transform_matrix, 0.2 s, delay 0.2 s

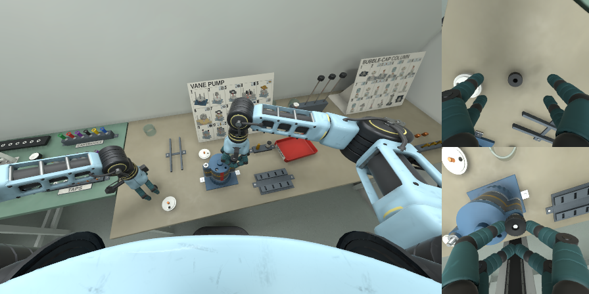R 381 -49 947, -13 2 -99, -10 -99 0, 24, tips 19 -19 131, 19 20 131, -19 6 127, -19 -6 127. L 322 308 849, 0 0 -100, 75 66 0, 89, tips 18 53 131, 19 -52 131, -19 -52 131, -19 52 132. Base. Head 0 57. Camera 124 2 1448, 54 0 -84, 0 -100 0
right matrix: 0.986 -0.102 -0.134 0.381 -0.101 -0.995 0.015 -0.049 -0.135 -0.001 -0.991 0.947; gripper: 0.024; thumb: 0.019 -0.019 0.131; index: 0.019 0.020 0.131; middle: -0.019 0.006 0.127; ring: -0.019 -0.006 0.127
left matrix: -0.661 0.750 0.003 0.322 0.750 0.661 -0.004 0.308 -0.005 -0.001 -1.000 0.849; gripper: 0.089; thumb: 0.018 0.053 0.131; index: 0.019 -0.052 0.131; middle: -0.019 -0.052 0.131; ring: -0.019 0.052 0.132
base: 0.000 0.000 0.000
head: -0.001 0.995

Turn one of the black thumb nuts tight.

right matrix: 0.312 -0.949 -0.040 0.392 -0.940 -0.314 0.135 -0.035 -0.141 -0.004 -0.990 0.948; gripper: 0.009; thumb: 0.018 -0.006 0.126; index: 0.019 -0.001 0.123; middle: -0.019 -0.001 0.124; ring: -0.019 0.001 0.123
left matrix: -0.661 0.750 0.003 0.321 0.750 0.661 -0.002 0.308 -0.004 0.001 -1.000 0.849; index: 0.019 -0.053 0.131; ring: -0.019 0.052 0.131
head: -0.003 0.996
